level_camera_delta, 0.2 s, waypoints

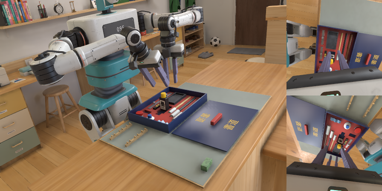R 20 375 951, 33 88 35, -84 11 53, 56. L 79 409 1058, 0 100 0, 92 0 -40, 28. Base. Camera 554, -6 41 91, 99 14 0

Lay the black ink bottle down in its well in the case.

R500519521514509495500 L500500500500500500500 B500500500
